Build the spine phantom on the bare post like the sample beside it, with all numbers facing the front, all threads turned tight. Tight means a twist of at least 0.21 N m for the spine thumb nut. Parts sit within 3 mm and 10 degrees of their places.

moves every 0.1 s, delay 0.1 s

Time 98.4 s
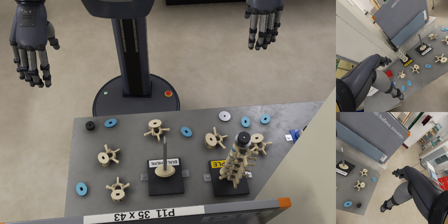C556 R433632370500600500499500400096t515488623i521606624m504606625r487607622l472604602e370622427 L555633402500600500501500600096t515512623i521394624m504394625r487393622l472396602e590636478

hold
B502500505
B507500518
L501500500 B514500536
R503501498 B520501551
B524501562
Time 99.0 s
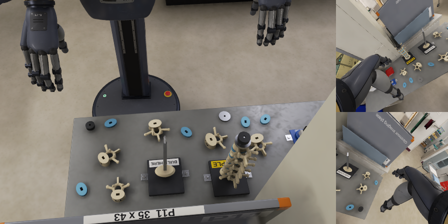C556 R442631365500600500506500400096t515488623i521606624m504606625r487607622l472604602e374622420 L562633406500600500494500600096t515512623i521394624m504394625r487393622l472396602e592636482

L503501500 B526502567
R501499501 B526502566
R500499502 B524501559
B519501547
B513501534
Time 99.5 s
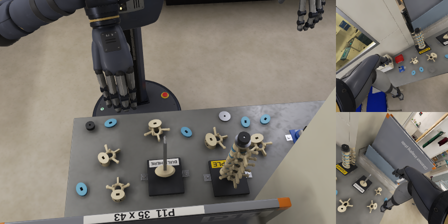C556 R483632352500600500530500405096t515488623i521606624m504606625r487607622l472604602e405622387 L589633422500600500470500595096t515512623i521394624m504394625r487393622l472396602e598636505

R497499500 L498499500 B506500517
R496498501 L497499500
hold
hold
hold
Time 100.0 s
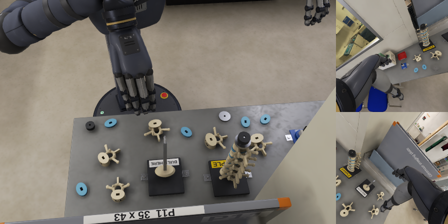C556 R487631352500600500533500406096t515488623i521606624m504606625r487607622l472604602e409622384 L591633424500600500467500594096t515512623i521394624m504394625r487393622l472396602e598636507

R502501500
hold
hold
hold
hold
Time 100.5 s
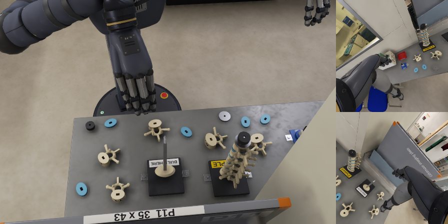C556 R487632352500600500533500406096t515488623i521606624m504606625r487607622l472604602e408622384 L591633424500600500467500594096t515512623i521394624m504394625r487393622l472396602e598636507

hold
hold
R501501501501501499500
R502502502502501497500
R504502504504502495500e497500500
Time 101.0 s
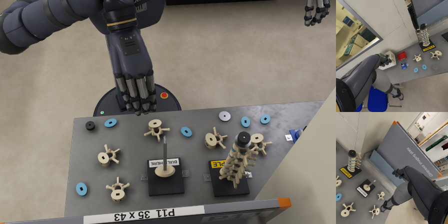C556 R487632352501600501532501405096t515488623i521606624m504606625r487607622l472604602e408622384 L591633424500600500467500594096t515512623i521394624m504394625r487393622l472396602e598636507

R506503505505503493500e495497501
R508504506506504492500e495498501
R509505507508505491500e497501500
R510505509510506489500e496501500
R511505510512508487500e495501500
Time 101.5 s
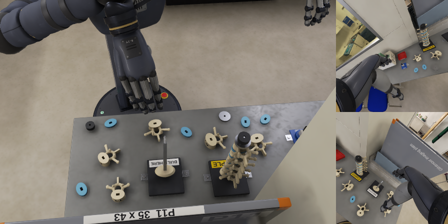C556 R493634356518597514525509404096t515488623i521606624m504606625r487607622l472604602e406623384 L591633424500600500467500594096t515512623i521394624m504394625r487393622l472396602e598636507

R512505511514509486500e494500500
R513504513517510486500e494500500
R514503515519512485500e492499501
R514503515522514484500e492500501
R514501515525516484500e492501501
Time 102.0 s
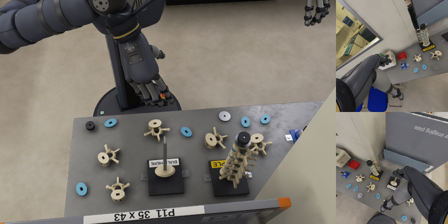C556 R501636364548580536511535407096t515488623i521606624m504606625r487607622l472604602e403622384 L591633424500600500467500594096t515512623i521394624m504394625r487393622l472396602e598636507

R513499515527517484500e493501500
R512497515530519485500e490501501
R511496514533520486500e490501501
R511493512536522486500e490501501
R510491510539523487500e490502501
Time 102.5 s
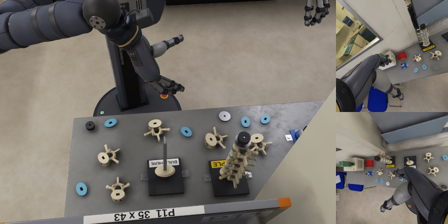C556 R509632372581537546498580440096t515488623i521606624m504606625r487607622l472604602e398623385 L591633424500600500467500594096t515512623i521394624m504394625r487393622l472396602e598636507

R509490508542524488500e489501502
R508487506545524489500e489500502
R507483504548524489500e489500502
R507480502551524489500e489499503
R507476500554523489500e491499503
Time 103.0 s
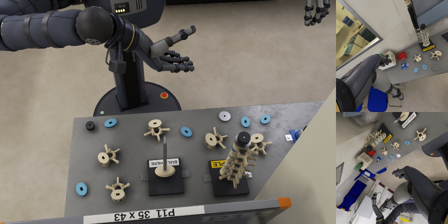C556 R515623374598489514508597521096t515488623i521606624m504606625r487607622l472604602e392623386 L591633424500600500467500594096t515512623i521394624m504394625r487393622l472396602e598636507

R507472498557522489500e494498502
R507468495561522488500e493496503
R507465493563521486500e495494503
R505465491563519485500e497494503
R503468490561517485500e498491504
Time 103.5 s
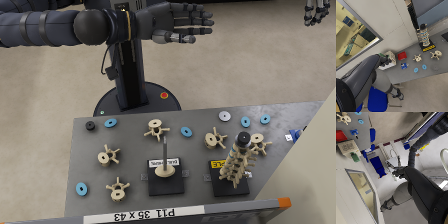C556 R518607369590482460544533584096t515488623i521606624m504606625r487607622l472604602e389621387 L591633424500600500467500594096t515512623i521394624m504394625r487393622l472396602e598636507

R502474489558516486500e499491504
R500482488556516487500
R498490488554515488500
R496498488552515489500
R494506489550516491500
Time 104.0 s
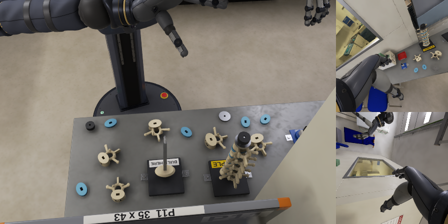C556 R517599361572528436563434542096t515488623i521606624m504606625r487607622l472604602e389615390 L591633424500600500467500594096t515512623i521394624m504394625r487393622l472396602e598636507

R493514492549517493500e501489504
R491520495546517494500e501488505
R488524498543518495500e500490505
R486528501541519496500e501491505
R484529504538520498500e501491504
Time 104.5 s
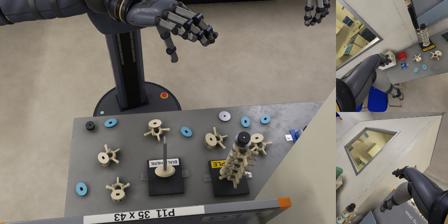C556 R512610359560565454556424466096t515488623i521606624m504606625r487607622l472604602e389611391 L591633424500600500467500594096t515512623i521394624m504394625r487393622l472396602e598636507

R482530506534520500500e501491504
R481529509531519501500e501492504
R480528511528519502500e501493504
R480526513524518503500e501493504
R480524514521517504500e501493504
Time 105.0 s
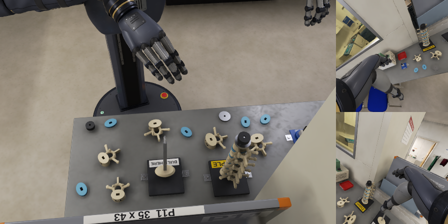C556 R502627365548585480533461414096t515488623i521606624m504606625r487607622l472604602e390607393 L591633424500600500467500594096t515512623i521394624m504394625r487393622l472396602e598636507

R480522514519516504500
R481519513516515504500
R483516512513513505500
R485512511510510505500
R487510510508509504500
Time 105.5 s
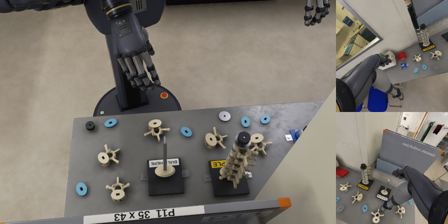C556 R491638373538593496507492401096t515488623i521606624m504606625r487607622l472604602e390604395 L591633424500600500467500594096t515512623i521394624m504394625r487393622l472396602e598636507

R489507508507507503500
R493505505505505502500
R496503502
R498501501501501501500
hold
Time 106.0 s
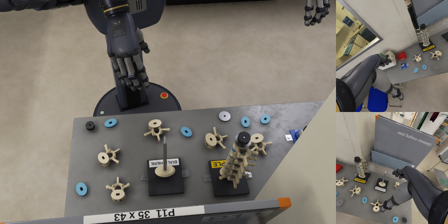C556 R487641376535594500499500400096t515488623i521606624m504606625r487607622l472604602e390604395 L591633424500600500467500594096t515512623i521394624m504394625r487393622l472396602e598636507

hold
R500500500
hold
Li499500500m500504500
Li498500500m500524497r500516501l500505502
Li496500500m501551480r500544493l502529507
Li495500500m502555456r502562465l506558491
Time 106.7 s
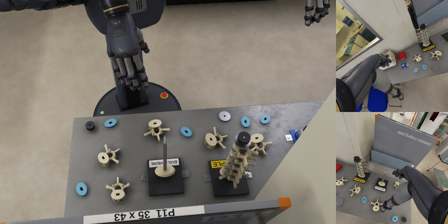C556 R487640376534594500499500400096t515488623i521606624m504606625r487607622l472604602e390604395 L591633424500600500467500594090t515512623i519394624m504420621r487412622l472405606e598636507

Lm502535456r503549448l507559463
Lm501513473r502521456l505534455
Lr501504480l501507468
Lm500501495l500499487
Lr500500498
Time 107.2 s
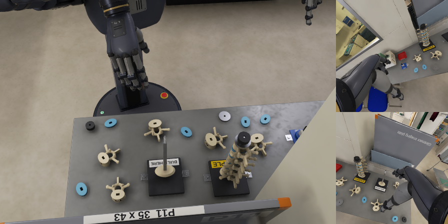C556 R487640376534594500499500400096t515488623i521606624m504606625r487607622l472604602e390604395 L591633424500600500467500594071t515512623i515396624m506456578r490460570l478461563e598636507

Ri499500500m500496500 Lr500500496l500500497
Ri498500500m500476497r500484501l500495502 Lr500500498l500500498
Ri496500500m501449480r500456492l502471507 Lr500500498
Ri495500500m502445456r502438465l506442491
Rm502465456r503452448l507441463
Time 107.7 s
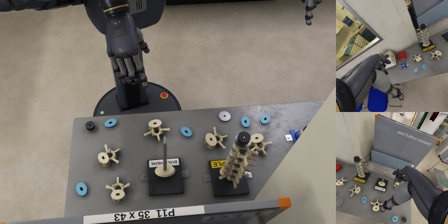C556 R487640376534594500499500400078t515488623i517606624m505556605r488562612l474573608e390604395 L591633424500600500467500594071t515512623i515396624m506456575r490460567l479461560e598636507

Rm501487473r503478457l505466455
Rl501493468
Rm500499495l500501487
Rt500502501i500498501r500500496l500500494 Lt500498501i500502501
R498495500t500510501i500489501 L497498498500502501500t500489501i500511501
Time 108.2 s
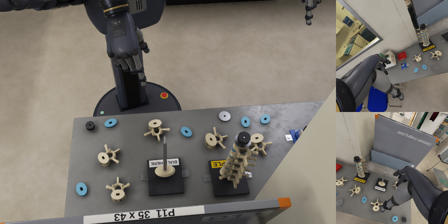C556 R487640376534594500499500400070t515488623i515603625m506544575r491540569l479539561e390604395 L591633424500600500467500594071t515512623i515397625m506456575r490460567l479461560e598636507

R495490499t500512501i500488501 L492497495499504502500t500488501i500512501
R487493496500500499500t500513501i500488500 L483504490499508503500t500487501i500512500
R478502493500500498500i500490500 L475516485499513504500i500510500
R467515489500500496500i500489500e463518504 L468529479499517506500t500496499i500511500
R460525485500500495500t500503498i500496500e454526507 L463537476499519507500t500497498i500511500
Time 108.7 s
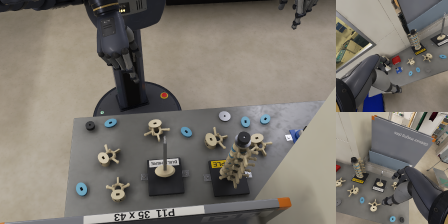C556 R478640373537593499499500400045t515504625i515584626m506544575r491540567l478539559e380608397 L581639418493600499485500599045t515496625i515416626m506456575r490460567l479461560e599637505

R461529486500500496500t500508499i500496500 L461542475499520508500t500492499i500504500
R468527490500500497500t500510500i500497500 L461544475500520508500t500490500i500504500
R479520493t500506500i500491499m500500499r500500499 L463545475501520509500t500489500
R488513496500500499500t500501500i500499500m500499500 L464545476501520509500t500494500i500510499m500500499r500500499
R495507498t500504500i500495500 L464545475501520508500t500501500i500501500m500500499
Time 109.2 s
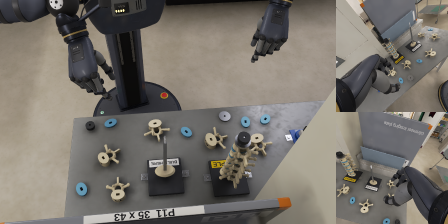C556 R464652368542591499499500400033t515512625i515577625m506544574r491540566l478539559e365619400 L562660406480598505518499598031t515485625i515423626m506456574r490460567l479461560e599641500

R498503499t500502500i500503500m500500501 L463546475502520508500t500497500i500504500e497510467
L463546475502519507500t500498500i500497500m500500501
Rm500501500 L464546476502519507500
L464547476503518507500
L464547476504518506500
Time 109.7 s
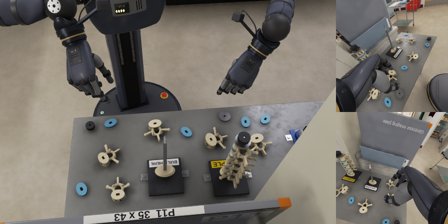C556 R463653368542591499499500400032t515514625i515579625m506544575r491540566l478539559e363621401 L542684393471594518552500585027t515483624i516425625m506456574r490460566l479461560e597648481

L465547477504517505500
L467547478504516505500
L473543482503513504500e477522465
L480537487502509502500
L488526493501505501500
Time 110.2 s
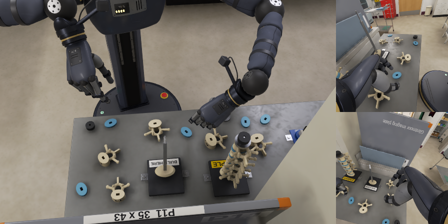C556 R463653367542591499499500400032t515514625i515579625m506544575r491540566l478539559e363621401 L526708383470590533574500567028t515483624i515424625m506456575r490460566l479461560e586662457

L494518497500503501500
L498509499
hold
hold
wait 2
L496503499500499500500
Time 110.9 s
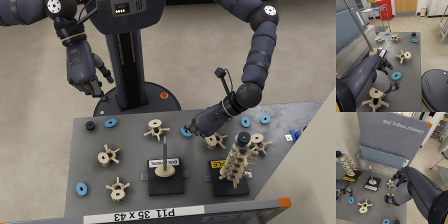C556 R463653368542591499499500400032t515514625i515579625m506544575r491540566l478539559e363621401 L523715381471589535577500564028t515483624i515424625m506456575r490460566l479461560e582666453

L492506499500498500500
L490513499501498500500
L490519499500498500500
L493522500
L497519500500499500500
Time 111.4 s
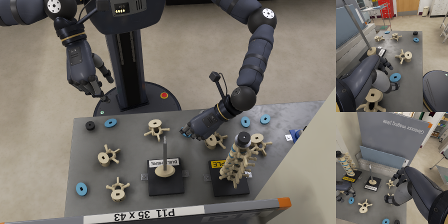C556 R463653368542591499499500400032t515514625i515579625m506544575r491540566l478539559e363621401 L519721381470589534575500567028t515483624i515424625m506456575r490460566l479461560e580670452

L499514500
L500508500e499500499
L500504500
hold
hold
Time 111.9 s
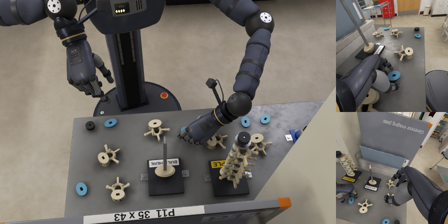C556 R463653368542591499499500400032t515514625i515579625m506544575r491540566l478539559e363621401 L519727380469589534574500567028t515483624i515424625m506456575r490460566l479461560e579671452

hold
Lt500491500i500508500
Lt500488500i500512500
Lt500488500i500512500
Lt500492500i500508500
Lt500497499i501503499m500500499
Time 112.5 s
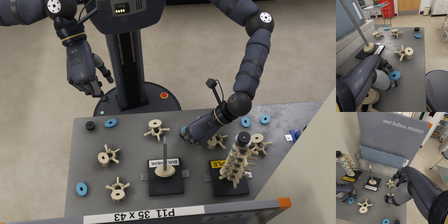C556 R463653368542591499499500400032t515514625i515579625m506544575r491540566l478539559e363621401 L519727381469589534574500567016t515475625i515432626m506456575r490460566l479461560e579671452

Lt500493497i501508497m500500497r500500497l501500497
Lt500494498i501506498
Lt500491498i500508498m500500497r500500497
Lm500500497r500500497l500500497
Lt500493499i500506499m500500497
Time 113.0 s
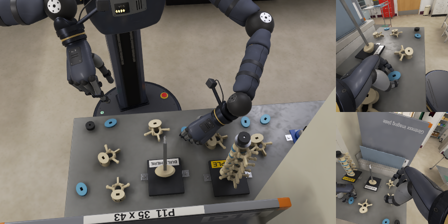C556 R463653368542591499499500400032t515514625i515579625m506544575r491540566l478539559e363621401 L519727381469589534574500567016t515475624i515432625m506456571r490460562l479461556e579671452

Lm500500497r500499498l500499498
L500495500
L499487499
L499474496500497500500
L498460490500493500500
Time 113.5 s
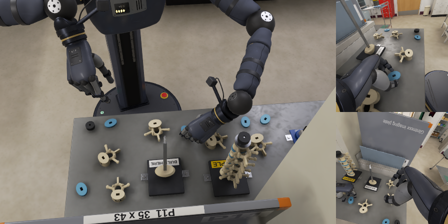C556 R463653367542591499499500400032t515514625i515579625m506544575r491540566l478539559e363621401 L518721380469589534573500568016t515475625i515432626m506456568r490460560l479460554e580669452

L497450484500490500500
L495445478500487500500e502470493
L494444474500484500500
L494443472500482500500
L494444472500481500500
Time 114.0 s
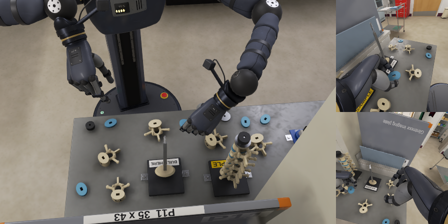C556 R463653367542591499499500400032t515514625i515579625m506544575r491540566l478539559e363621401 L516693368462589525554500584016t515475625i515432626m506456568r490460560l479460554e580655448

Re501500500 L493445471500480500500e493464489
L491446470500478500500
L489447469500476500500
L485455469500476500500
L480466470500477500500
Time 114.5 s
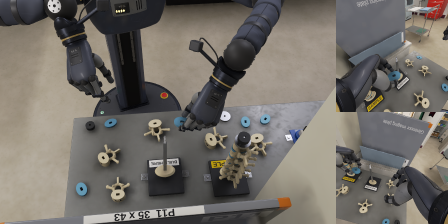C556 R463653368542591499499500400032t515514625i515579625m506544575r491540566l478539559e363621401 L511667353455589510520499598016t515475625i515432626m506456568r490460560l479460554e576639443

L479481474500480500500t500493499i501508499r500499500
L480496481499485500500t500492498i501509498m500500499r500499499
L484505489499491500500t500493499i501508499e487491492
L490508495500496500500i501506499
L495506498500498500500m500500501
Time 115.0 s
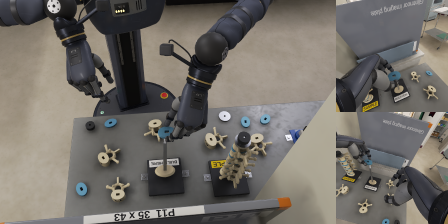C556 R463653367542591499499500400032t515514625i515579625m506544575r491540566l478539559e363621401 L501662341455589497492500600016t515475625i515432626m506456567r490459560l479460554e565628435

L498503500t501493499
Lr500500501
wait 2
L500500500
L500502500500499500500
L499504500
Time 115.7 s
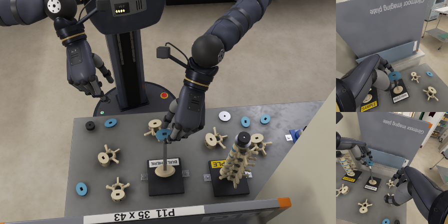C556 R463653368542591499499500400032t515514625i515579625m506544575r491540566l478539559e363621401 L500663341455589496491500600016t515475625i515432626m506456568r490459561l479460554e564629435

L499505500500499500500
L500505500
L500506500
L501506500
L500506500
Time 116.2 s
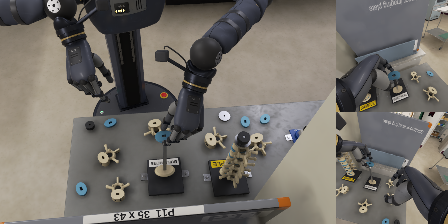C556 R463653368542591499499500400032t515514625i515579625m506544575r491540566l478539559e363621401 L500666341455589496490500600016t515475625i515432626m506456568r490459561l479460554e565629435

L500505500
L500505500
L500505500
L500505500
L500505500
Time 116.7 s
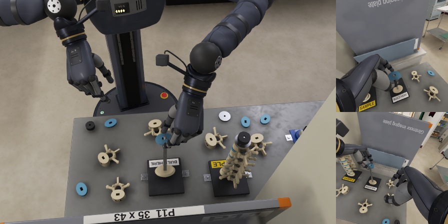C556 R463653368542591499499500400032t515514625i515579625m506544575r491540566l478539559e363621401 L500669341455589496490500600016t515475625i515432626m506456568r490459561l479460554e565631435

L500505500
L500506500
L500506500
L500506500
L500505500
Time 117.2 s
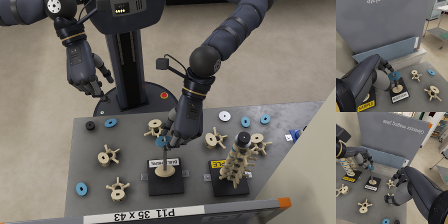C556 R463653368542591499499500400032t515514625i515579625m506544575r491540566l478539559e363621401 L500672341455589496490500600016t515475625i515432626m506456568r490459561l479460554e565632435

L500505500
L500505500
L500505500
hold
hold
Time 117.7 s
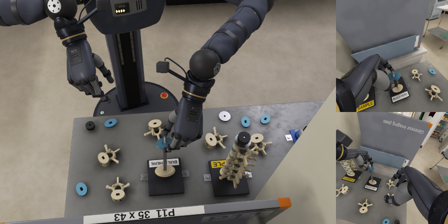C556 R463653368542591499499500400032t515514625i515579625m506544575r491540566l478539559e363621401 L500674341455589496490500600016t515475625i515432626m506456568r490459561l479460554e565634435

hold
hold
L499507500t502493498i501507498
L499515500r500500499e500504499
L500528500t502492498i501508498m500500499e501509499
L499537500e501514499
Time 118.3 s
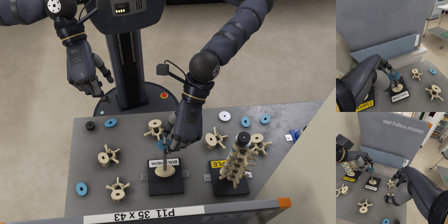C556 R463653368542591499499500400032t515514625i515579625m506544575r491540566l478539559e363621401 L500677341455589496490500599016t515475625i515432626m506456568r490459560l479460554e566635434

L499544500
L499546500r499499499l500499499
L500547500t501491498i501508498m500499499
L500546500t501490498i501509498r500499498
L499540500m500499498l500500499e495518496
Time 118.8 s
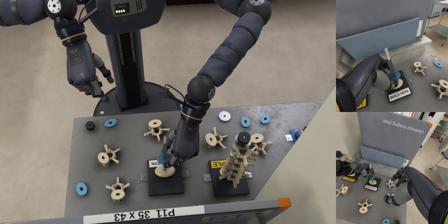C556 R463653368542591499499500400032t515514625i515579625m506544575r491540566l478539559e363621401 L500702341455589496490500600016t515475624i515433625m506456566r490458559l478459553e565648433

L499532500
L500522500r500500499
L500514501t501489498i501510498m500500499l500499499
L500506500m500500499r499499499
hold
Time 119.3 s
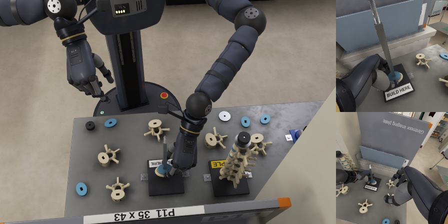C556 R463653367542591499499500400032t515514625i515579625m506544575r491540566l478539559e363621401 L500715341455589496490500600016t515475624i515433626m506455564r490458557l478459552e564653432

L500501500
hold
Lt501492498i501508498m500500499r500500499
Lt500497500i500503500
Lt500501500i500499500m500500501r500500501
Lt500502500i500498500m500500501r500500501
Lt500503500i500497500
Lt500504500i500496500
